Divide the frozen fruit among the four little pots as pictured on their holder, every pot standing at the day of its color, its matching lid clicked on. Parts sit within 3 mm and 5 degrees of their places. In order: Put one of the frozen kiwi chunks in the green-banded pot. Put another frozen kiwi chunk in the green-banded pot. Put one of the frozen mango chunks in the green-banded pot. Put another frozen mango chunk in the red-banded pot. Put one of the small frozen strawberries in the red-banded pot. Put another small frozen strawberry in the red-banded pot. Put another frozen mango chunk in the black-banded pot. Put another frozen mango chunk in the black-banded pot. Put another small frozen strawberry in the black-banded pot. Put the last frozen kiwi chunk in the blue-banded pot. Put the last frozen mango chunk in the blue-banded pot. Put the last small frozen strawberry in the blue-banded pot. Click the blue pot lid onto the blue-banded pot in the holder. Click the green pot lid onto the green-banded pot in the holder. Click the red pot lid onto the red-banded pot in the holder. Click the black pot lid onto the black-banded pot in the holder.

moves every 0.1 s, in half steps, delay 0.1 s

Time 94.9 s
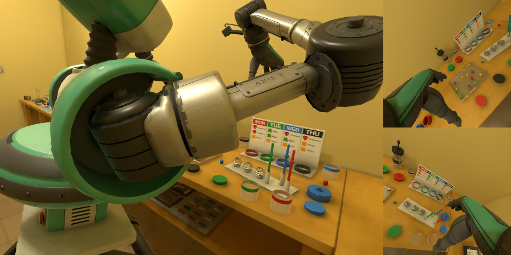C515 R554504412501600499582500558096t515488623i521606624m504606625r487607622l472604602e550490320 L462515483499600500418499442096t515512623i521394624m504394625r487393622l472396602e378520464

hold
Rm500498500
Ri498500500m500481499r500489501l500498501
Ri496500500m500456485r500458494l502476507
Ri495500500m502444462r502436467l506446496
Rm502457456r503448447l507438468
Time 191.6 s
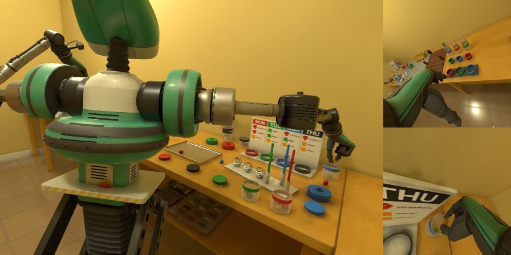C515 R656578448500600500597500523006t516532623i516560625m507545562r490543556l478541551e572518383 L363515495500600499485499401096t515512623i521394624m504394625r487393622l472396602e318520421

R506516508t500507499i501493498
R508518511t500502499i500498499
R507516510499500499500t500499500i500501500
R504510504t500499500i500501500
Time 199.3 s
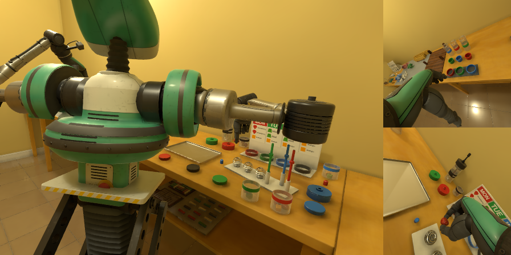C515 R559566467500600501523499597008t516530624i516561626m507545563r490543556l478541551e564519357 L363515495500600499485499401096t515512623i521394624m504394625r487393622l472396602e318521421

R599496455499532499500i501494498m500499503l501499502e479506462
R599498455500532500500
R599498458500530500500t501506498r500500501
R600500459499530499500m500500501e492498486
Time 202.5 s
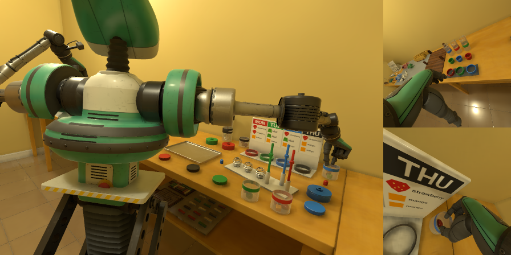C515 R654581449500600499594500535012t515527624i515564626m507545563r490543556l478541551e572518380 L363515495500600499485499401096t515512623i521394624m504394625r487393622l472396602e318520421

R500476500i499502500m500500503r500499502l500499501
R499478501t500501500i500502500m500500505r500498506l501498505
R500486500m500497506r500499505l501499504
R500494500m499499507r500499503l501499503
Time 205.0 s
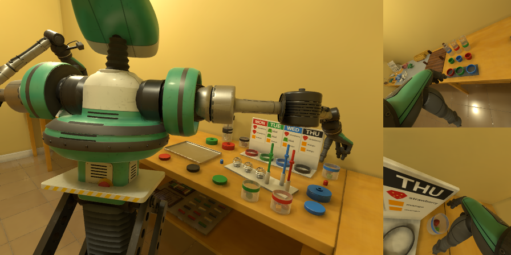C515 R654576449500600500594500535096t515488623i523606624m506606625r490540566l478539559e572515380 L363515495500600499485499401096t515512623i521394624m504394625r487393622l472396602e318521421

hold
R500498500
hold
R499498501
hold
R499498501
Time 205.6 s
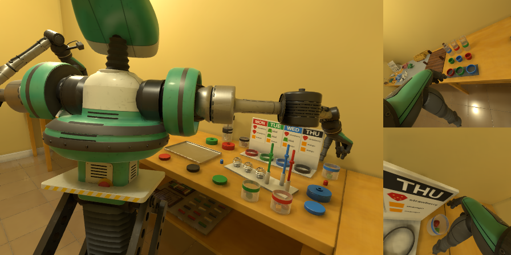C515 R654576450500600500594500535096t515488623i523606624m506606625r490540566l478539559e572515380 L363515495500600499485499401096t515512623i521394624m504394625r487393622l472396602e318521422

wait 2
R500500503
R500500503499498499500
R499500501
R499500501500500500500
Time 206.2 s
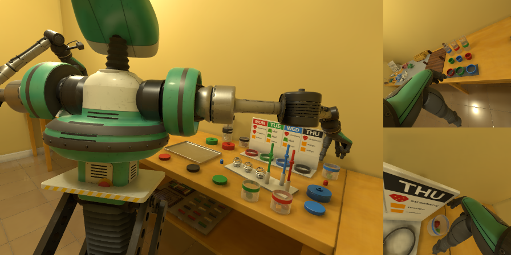C515 R654576450501600499593500536096t515488623i523606624m506606625r490540566l478539559e572515380 L363515495500600499485499401096t515512623i521394624m504394625r487393622l472396602e318521422

hold
R499500501
R499500501
Re499442518
R499500501e484344583 Le499498499
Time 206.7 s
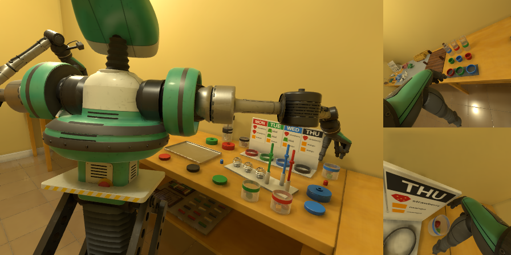C515 R653576451500600499593500536096t515488623i523606624m506606625r490540566l478539559e572514380 L363515495500600499485499401096t515512623i521394624m504394625r487393622l472396602e318520421

Re469326639
Re469342653
hold
hold
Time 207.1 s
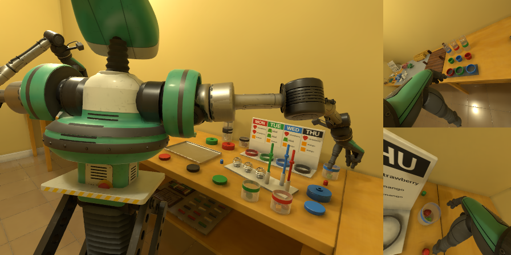C515 R658578434497600500596502528096t515488623i523606624m506606625r490540566l478539559e570501379 L363515495500600499485499401096t515512623i521394624m504394625r487393622l472396602e318521422

hold
hold
hold
hold
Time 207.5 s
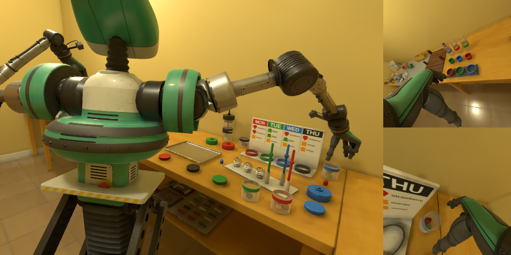C515 R656574445501600500594499533096t515488623i523606624m506606625r490540566l478539559e568492394 L362515494500600499485499401096t515512623i521394624m504394625r487393622l472396602e318521422

R500504497
hold
hold
hold
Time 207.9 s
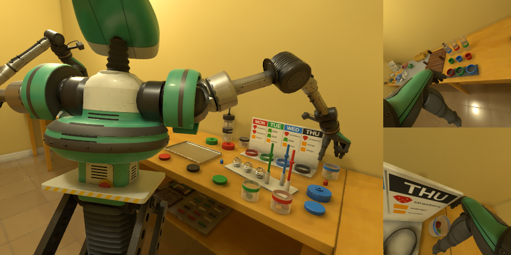C515 R654576449500600500594500535096t515488623i523606624m506606625r490540566l478539559e567491398 L363515494500600499485499401096t515512623i521394624m504394625r487393622l472396602e318521422

hold
hold
hold
hold
